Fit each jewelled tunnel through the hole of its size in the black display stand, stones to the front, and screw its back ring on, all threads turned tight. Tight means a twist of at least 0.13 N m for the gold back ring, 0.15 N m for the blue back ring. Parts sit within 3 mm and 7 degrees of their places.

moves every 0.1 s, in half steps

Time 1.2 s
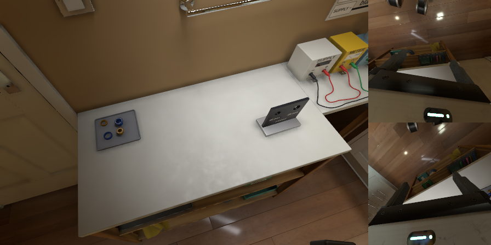C557 R537597241500600500401500510110e580558186 L474615224500600500401500511110e420565175

hold
B503500499
B511500498
B522500496
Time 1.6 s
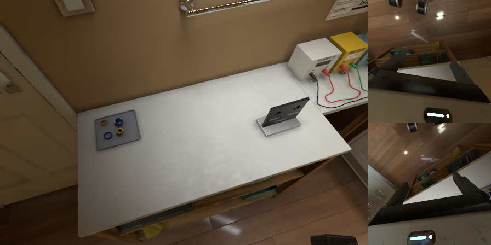C557 R537596244500600500401499511110e581558188 L475615227500600500401500511110e421565178

B533500493
B542500491
B550499489
B557499488
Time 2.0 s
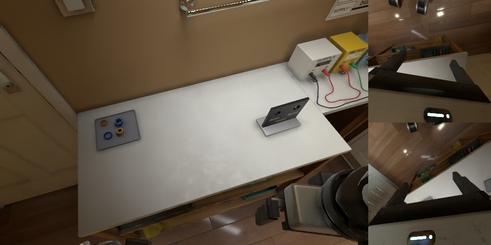C557 R543596263500600500401500514110e584558203 L480615247500600500401500514110e424565198

B562499487
B565499486
B566499485
B565499486
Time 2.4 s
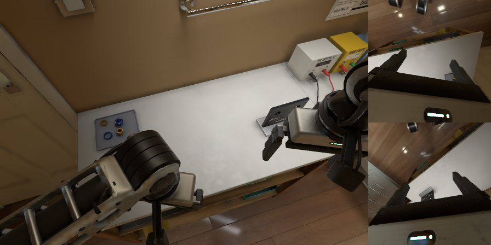C557 R552597291499600500402499518110e591558229 L488615278500600500402500518110e430565230

B562500487
B558500488
B552499488
B545499490
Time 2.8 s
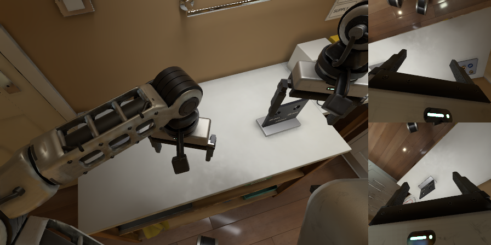C557 R561597314499600500402499522110e597558252 L497615304500600500402500522110e437565259

B536500492
B526500495
B515500497
hold
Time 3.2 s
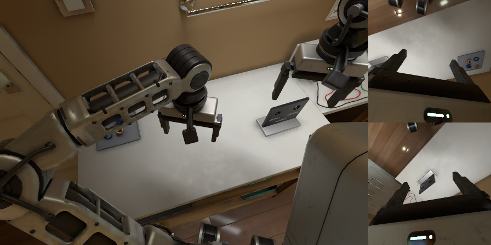C557 R565597324499600500403499523110e601558263 L500615314500600500403500523110e441565273

hold
B500500500
R500494500e500494500 L500494500e500494500
R502480502e500480500 L500480502e500478500
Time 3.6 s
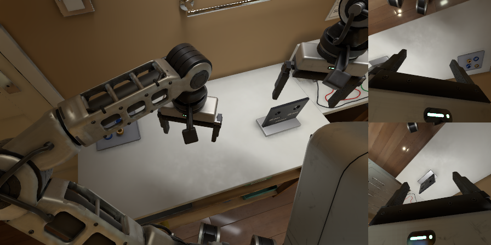C557 R565595323500600500403500523110e601557263 L500614314500600500403500523110e441565273

R500462500e500464500 L500462500e500464500
R500452500e498458500 L500452498e502456500
R500450500e498458502 L500450500e502456498
R500454500e498460500 L500454500e502458500
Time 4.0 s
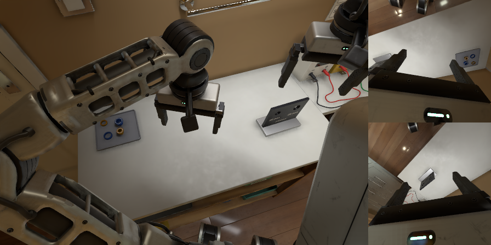C557 R565585323499600500403499523110e601549263 L500604314500600500403500523110e441556272

R500466500e502460500 L500466500e500460502
R500482500e504468499 L500484500e497472504
L500496500
hold
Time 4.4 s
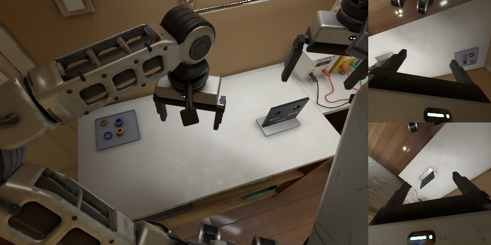C557 R565582323500600500403500523110e601542263 L500600314500600500403500523110e441550273

R500500500
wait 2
L500500502
L499500508504500499500
L496500516509500497500
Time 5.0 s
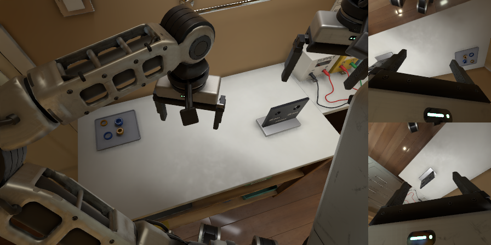C557 R565582323499600500403499523110e601543263 L500600315500600501403500523110e441550273

L493498523513500496500e492502489
L489498533517500494500e490502484
L486496542523500493500e485504482
L480494550529500492500e481508479
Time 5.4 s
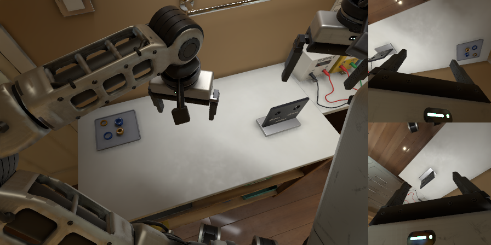C557 R565582323499600500403499523110e601543263 L498600322505599514403501523110e438551270

L477490557533500493500e477512476
L474484563538502491500e475514476
L472478569542506492500e472518472
L467470570548508493500e470522471
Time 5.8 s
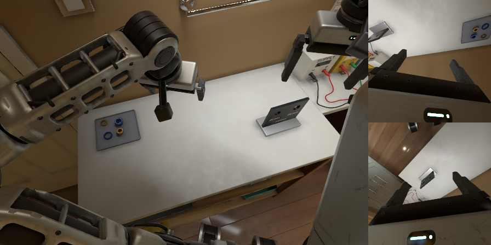C557 R565582323499600500403499523110e601543263 L492597335511591541403500526110e433554265

L465464572551510495500e468526469
L465456570555512498500e468528469
L468450564557516498500e468534471
L473444557561520501500e466540473
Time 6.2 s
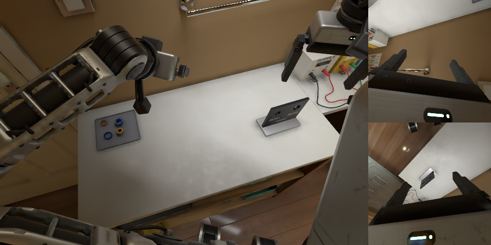C557 R565582323499600500403499523110e601543263 L485587350519567572406491533110e426561258

L479440545562524505500e467544475
L489436535563526509500e469546477
L499434522567528512500e472550482
L509432509569532514500e474554486
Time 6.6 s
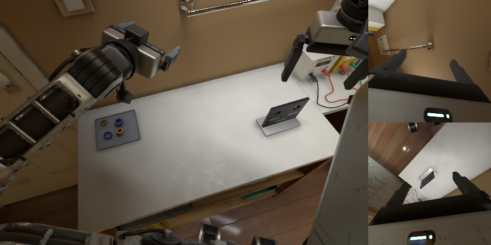C557 R565582323499600500403499523110e601543263 L482574358533528590415467541110e419571254

L517430494570534517500e477554493
L523434481570532520500e480552497
L526440472569532522500e484550502
L526450463567530524500
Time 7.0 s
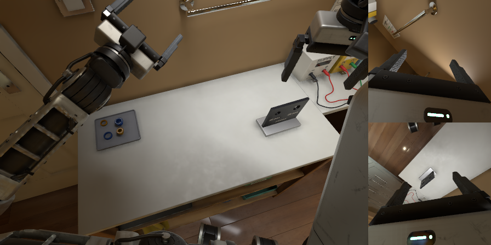C557 R565582323499600500403499523110e601543263 L487560355554488583433434534110e415582253

L524462459565528528500
L523478457560528531500e493538509
L523498457555526537500e494536511
L522520461551526540500e496532514
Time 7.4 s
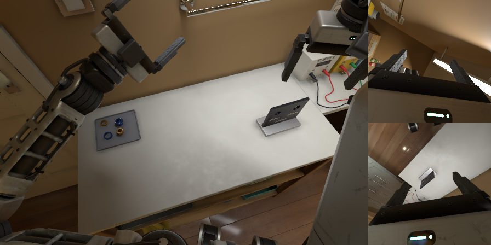C557 R565582323499600500403499523110e601543263 L492555345575471560457410510110e413591254

L519540466546524545500e498530516
L516558472541522549500e499528518
L513576478535522552500e501522520
L509592483528522557500e501520520
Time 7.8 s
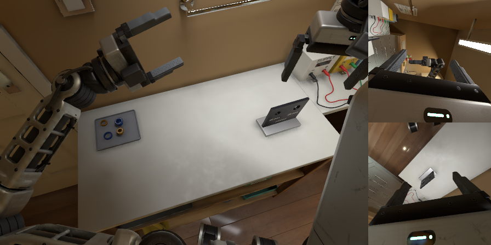C557 R565582323499600500403499523110e601543263 L495567339592486537491402485110e413597258

L499604490521522560500e501518522
L488614496517520561500e501514522
L478618501513518561500e503510521
L467616503507516562500e505508521
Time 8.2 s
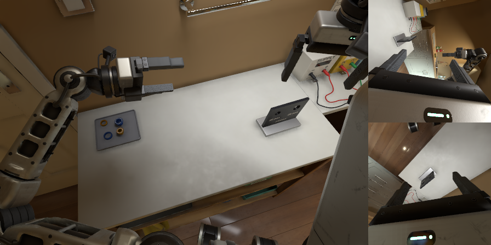C557 R565582323500600500403499523110e601543263 L493591338594524523531410469110e414600262

L455612505503512563500e505508523
L444606508499510563500
L436598511497508560500
L428586509495506558500
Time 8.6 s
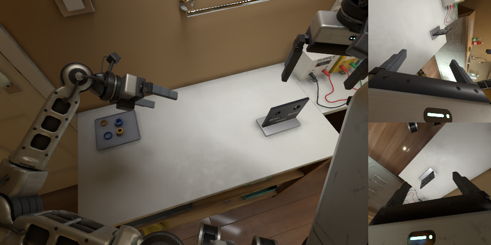C557 R565582323500600500403499523110e601543263 L481614340575564516565433465110e415602267

L422572507494504556500e506498517
L420560506492500553500e508498517
Re502500500 L420550504491498549500e506492515
L423538503489496545500e506494513
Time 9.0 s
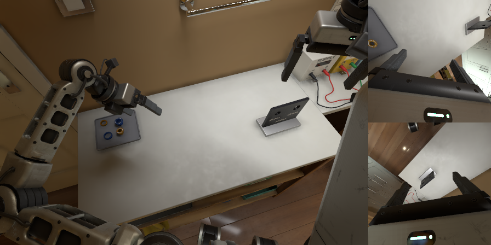C557 R565582323500600500403500523110e601542263 L466628341546588511585459467110e416601271

L415530500489496547500e508492513
L428520497490496541500e506494511
L440514497491496533500e507496509
L448506496492494529500e505496509
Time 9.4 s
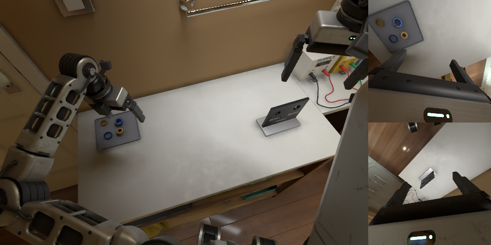C557 R565582323499600500403499523110e601542263 L449633341517598504595485472110e417600273

L456502496494494523500e505496507
L466500497495496519500e503496505
L474500498496498514500e503496505
L484500500497498510500e502496502
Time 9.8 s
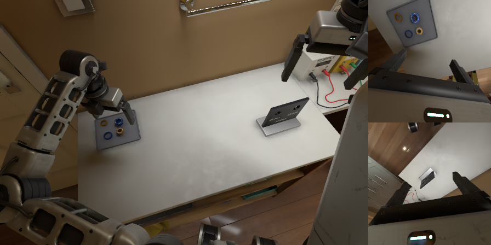C557 R565582323500600500403500523110e601543263 L441633340502600501597498476110e418599274

L492500499
hold
hold
R507508509500504502460 L489506504502498498460
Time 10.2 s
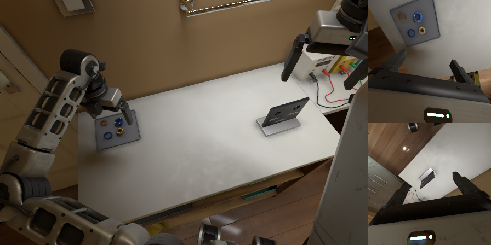C557 R565582323500600500403500523110e601543263 L440633340500600500597500477110e418599274

R515518522499512506460 L476516511503494496460
R528536543497522508462 L457534520503490492460
R540552560497532510500 L441552528505490493500
R547570576499544510500 L432576532507494497500
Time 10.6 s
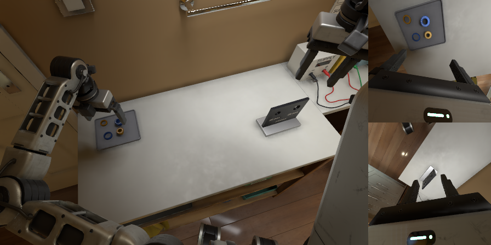C557 R571589332494600499408495538056e604548269 L431640344505600502598496482110e417600273

R553582581499554510500e526564554 L435596529506500501500
R553594579497558506500e528576557 L452600521501508506460
R550604574497560504500e520576554 L472590512497512508467
R541610563496562499500e514574544 L487566504495508507500
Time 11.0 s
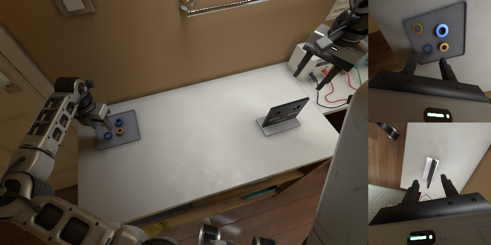C557 R582609349488599500433492573056e609563280 L421660348502600503598499478041e418603275

R533616549495560495500e505572537 L494540499495504505500
R523610534495548493500e502564531 L498518500
R513598520495536495500e500556524 L500506500
R505570509494524499500
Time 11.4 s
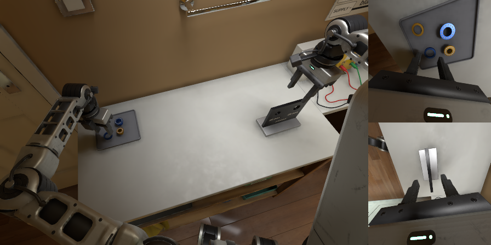C557 R587633357492600499464498593056e610578288 L420666348500600501597501477042e418603276

R502542502496512499500
R500518500498504500500
hold
hold
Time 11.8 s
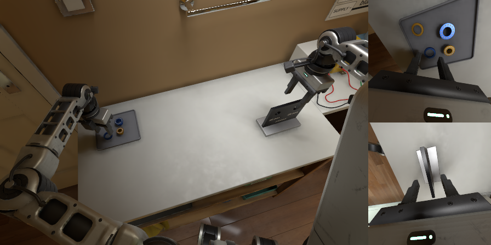C557 R587639357492600497470500595056e609581289 L420666348500600501597501477042e418603276

hold
hold
R498510498500500500495
R498522498500502500500
R498536498
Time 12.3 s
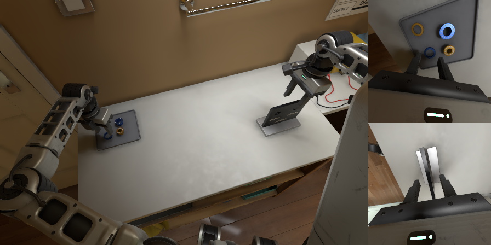C557 R587642357492600497471500596051e610582289 L420666348500600501597501477042e418603276

R497542495500502500500
R496538497
R498528500
R500514500
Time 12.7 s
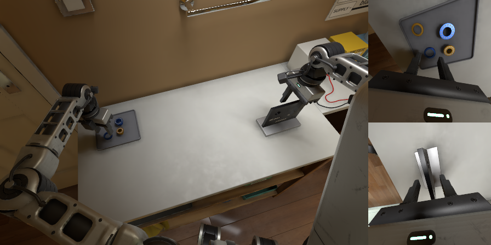C557 R586649357492600497471500596051e611584289 L420666348500600501597501477042e418603276

hold
R500500500
R500500500500500500460
R500500500500500500460
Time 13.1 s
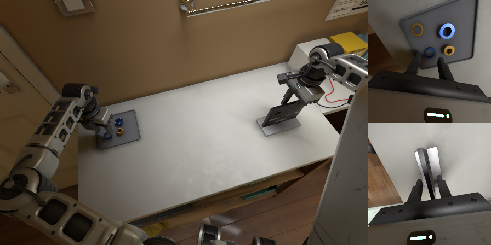C557 R587649357492600497471500596021e611585289 L420666348500600501597501477042e418603276

R500500500500500500464
hold
hold
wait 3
R498490500
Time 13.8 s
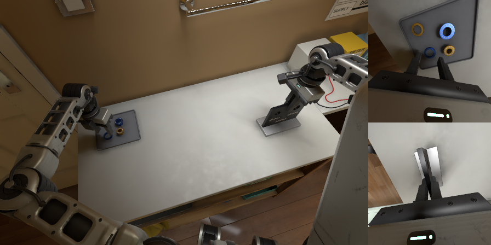C557 R587649357492600498471500596010e611585289 L420666348500600501597501477042e418603276

R496480499500504500500
R490478497500514500500
R482476495502524500500
R479480495502530500500
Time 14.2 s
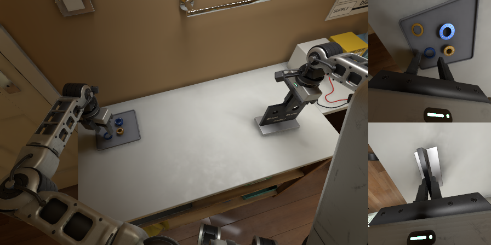C557 R584648356491600499484500599010e611583289 L420666348500600501597501477042e418603276

R481476495500534500500
R481480495500530500500
R481488495502526500500e502494498
R486498496502518500500
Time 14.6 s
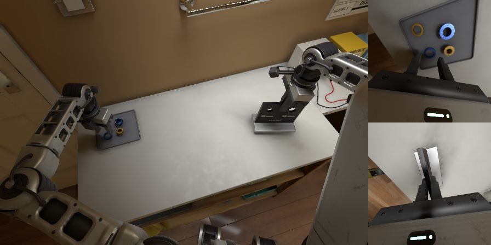C557 R580647355492600501506500600010e611581288 L420666348500600501597501477042e418603276

R494504497500510500500
R498504498
R498504498
hold
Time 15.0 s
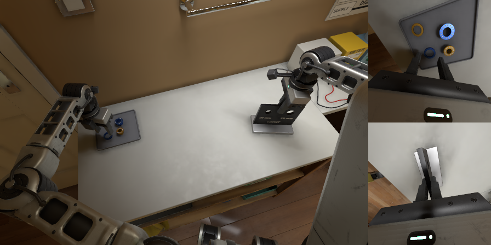C557 R580649355491600501509500600010e611582289 L420666348500600501597501477042e418603276

hold
hold
R500490500
R500490500500500500500
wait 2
R500500498500500500540
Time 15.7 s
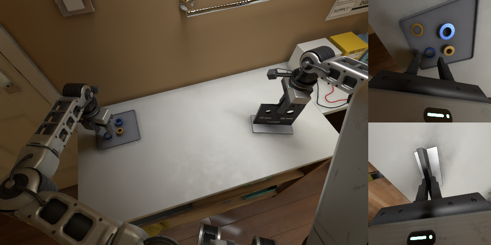C557 R580649355491600501508500600010e611582289 L420666348500600501597501477042e418603276

hold
hold
hold
R500500498500500500500
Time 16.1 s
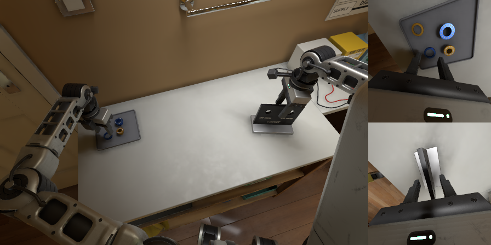C557 R580649355491600501509500600050e611582289 L420666348500600501597501477042e418603276

R500488498502500498500
R499470494506498499500
R496444485512494500500
R480430475519492509500
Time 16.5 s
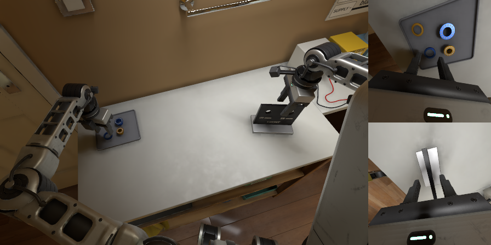C557 R579642353492599506506495600050e614576286 L420666348500600501597501477042e418603276

R443434459528496528500
R413446449532498543497
R391460443525496548500e551474459
R377476445517496547500
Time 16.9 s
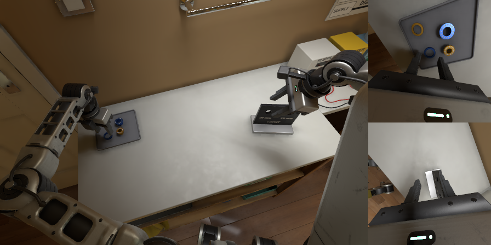C557 R562630343465590526508476597047e627567275 L420666348500600501597501477042e418603276

R372488451507496546500
R371496455501496547500
R369504458492498551500
R372510463486500553500
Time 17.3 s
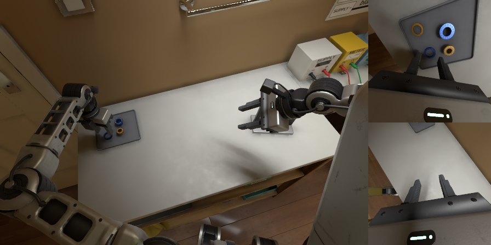C557 R534628333436572526515478596047e626571278 L420666348500600501597501477042e418603276

R389516473480504550500
R412520483479506543500
R443520491483506530500
R468516497487504516500
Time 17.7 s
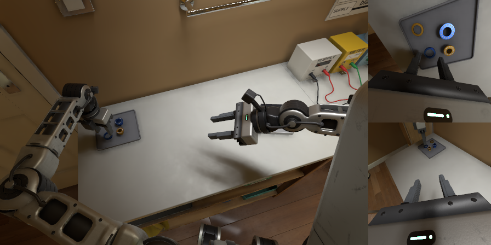C557 R515632328417552521522497597047e622584286 L420666348500600501597501477042e418603276

R488508500
hold
R500502500500500502500
hold
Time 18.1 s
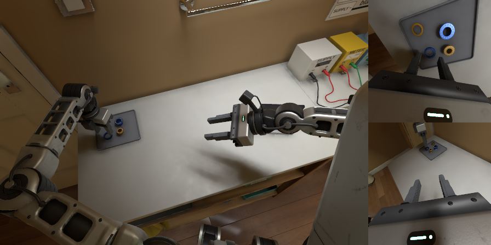C557 R513633328416550520523500597047e622587286 L420666348500600501597501477042e418603276

R500500500
hold
L500504500498504500500
L500512500498510500500
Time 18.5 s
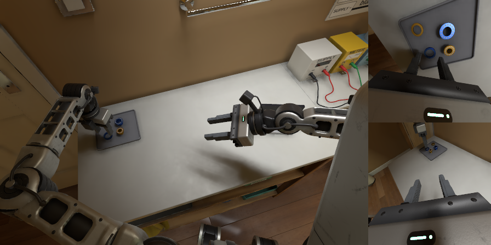C557 R513633328416550520523500597047e622587287 L420666348500600500597500474042e419603277

L502520500500518500500
L500524500500522500500
L500526500498518500500
L500524500500512500500
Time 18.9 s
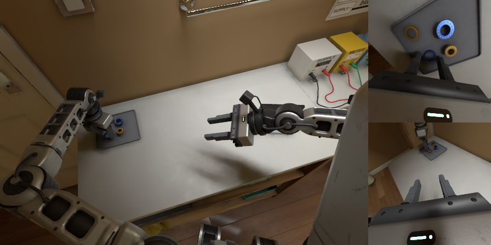C557 R513633328416550520523500597047e622587286 L420672348500600499592500462042e419604278

L500520500
L500516500
hold
hold
L500500500
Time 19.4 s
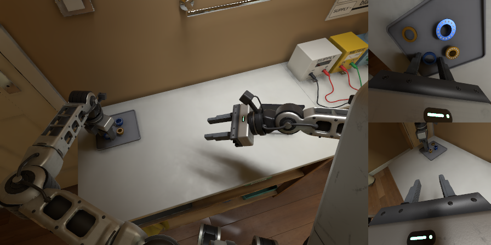C557 R513633328416550520523500597047e622587287 L420674348500600500592500460042e419604278

L500498500500500500460
L500498500500500500460
L500498500500500500465
hold
L500498500
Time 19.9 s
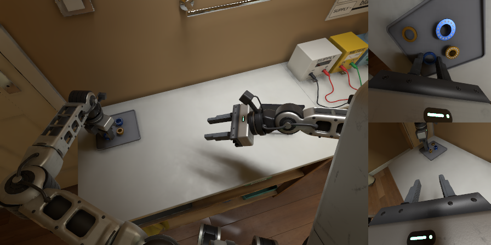C557 R513633328416550520523500597047e622587287 L420674348500600500592500460032e419604278

L500488500
L502474500
L517454496499498496500
L537440493497498491500
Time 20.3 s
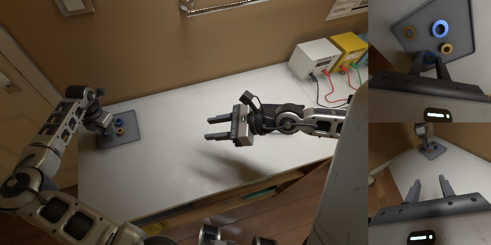C557 R513633328416550520523500597047e622587287 L423666348502600499592498461032e419604277

L567450486494496487500
L594466480492494483500
L606476477493494481500
L606476477493492479500
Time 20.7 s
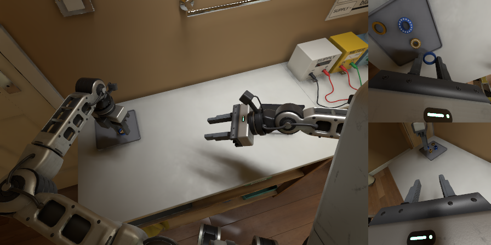C557 R513633328416550520523500597047e622587287 L443659344514599495593485465032e418603276

L606476479493492479500
L606478479493494479500
L606476477493494479500
R498500502 L606476477493492479500
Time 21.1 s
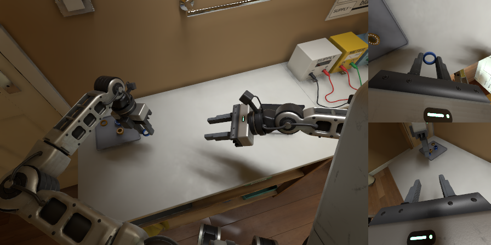C557 R513633328416550520523500597047e622587287 L466653339530595491591469471032e419603278

R491506503e496500501 L606476479493492479500e510492518
R481512505e481500507 L604476479493494479500
R466520509 L598476482493494481500
R454526511 L586480482494494483500
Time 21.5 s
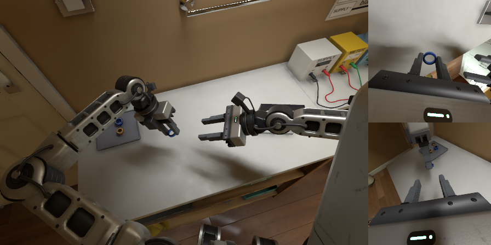C557 R508636330416550520523500597047e617588288 L488648335544589489586455478032e421601282

R460524510 L560486489496496487500
R475516506 L535490493497498491500
R488508502 L519496497
L506498499500500498500
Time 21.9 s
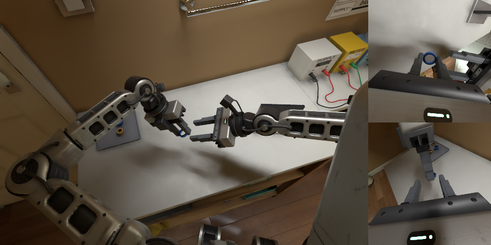C557 R502639331416550520523501597047e611590291 L496647333549587488584450480032e423601284

hold
hold
R491506505
R476512509
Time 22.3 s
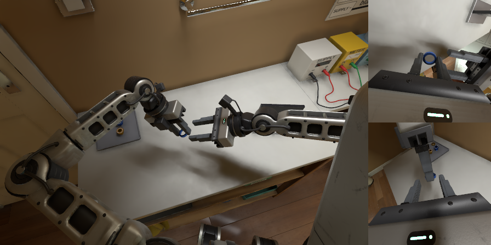C557 R501640332416550520523500597047e610591291 L495647333549586488584450480032e423601284

R462522511502500498500
R456524512
R464522509
R479514505500500500460
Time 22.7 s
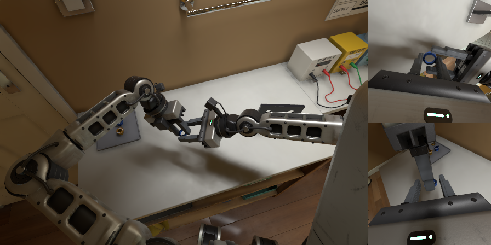C557 R493645334416550520523499597043e602595293 L495647333549586488584450480032e423601284

R491506503500500500460 L500500500
R496500501500500502467
R498500500
L504500499500500500513
